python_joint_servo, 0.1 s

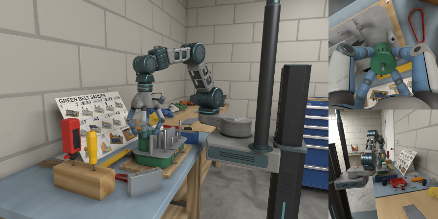R joints 21 -92 28 81 -1 71 45, 354 355 142, 0 0 -100, 89 45 0, 57, tips 0 -38 157, 38 0 157, 0 37 158, -37 0 157. Torso joints 576. Base. Camera -93 1059 370, 45 -88 -17, -89 -46 1
arm.servo_j([0.360, -1.602, 0.484, 1.419, -0.016, 1.237, 0.792])
arm.gripper.move(0.057)
arm.move_thumb(0.000, -0.038, 0.157)
arm.move_index(0.038, 0.000, 0.157)
arm.move_middle(0.000, 0.037, 0.158)
arm.move_ring(-0.037, 0.000, 0.157)
torso.move(0.576)
base.move(0.000, 0.000, 0.000)

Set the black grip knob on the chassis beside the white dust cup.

arm.servo_j([0.347, -1.585, 0.453, 1.400, -0.019, 1.288, 0.792])
arm.gripper.move(0.053)
arm.move_thumb(0.000, -0.035, 0.158)
arm.move_index(0.034, 0.000, 0.157)
arm.move_middle(0.000, 0.034, 0.158)
arm.move_ring(-0.034, 0.000, 0.157)
